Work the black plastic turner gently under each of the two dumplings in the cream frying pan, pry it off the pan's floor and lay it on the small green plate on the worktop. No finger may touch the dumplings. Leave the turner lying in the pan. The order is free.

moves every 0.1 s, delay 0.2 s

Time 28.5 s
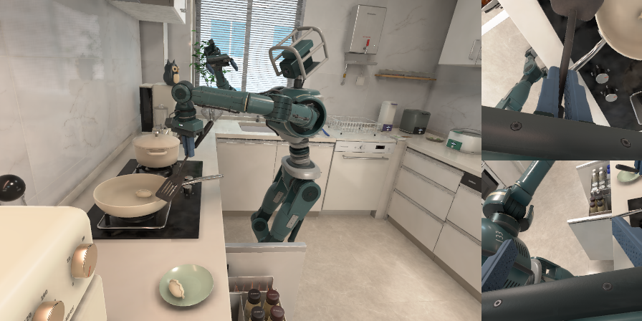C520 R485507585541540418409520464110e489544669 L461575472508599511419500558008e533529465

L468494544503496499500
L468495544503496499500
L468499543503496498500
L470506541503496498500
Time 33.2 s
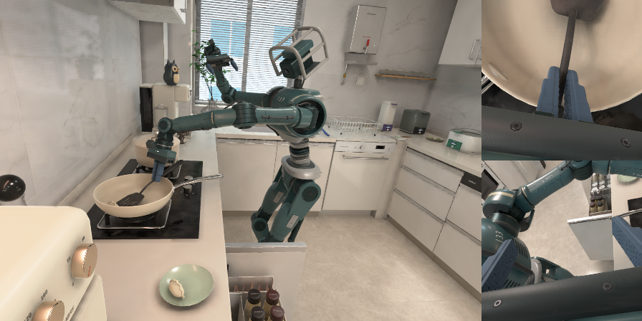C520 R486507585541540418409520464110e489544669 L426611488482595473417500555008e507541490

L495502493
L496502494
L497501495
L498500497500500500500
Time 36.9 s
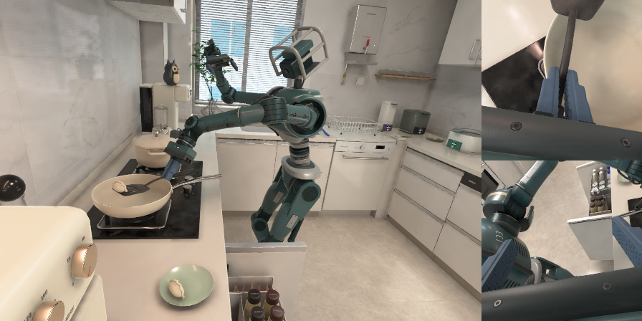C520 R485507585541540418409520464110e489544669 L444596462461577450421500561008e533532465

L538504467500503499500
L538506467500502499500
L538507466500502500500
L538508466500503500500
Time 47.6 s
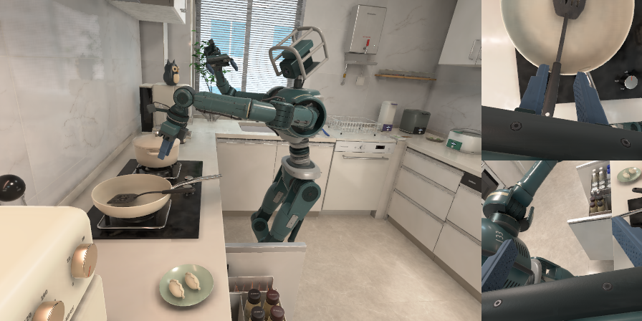C520 R485507585541540418409520464110e489544669 L441576464465593506515500599030e535534463

hold
hold
hold
hold
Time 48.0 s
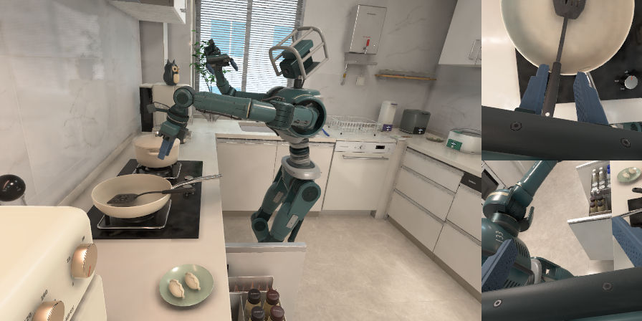C520 R485507585541540418409520464110e489544669 L441576464465593506515500599030e535534463

hold
hold
hold
hold
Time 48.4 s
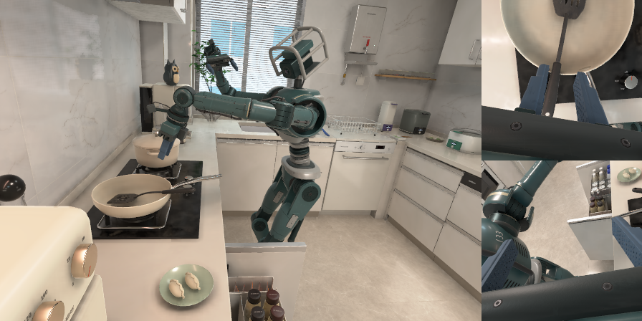C520 R485507585541540418409520464110e489544669 L441576464465593506515500599030e535534463

done
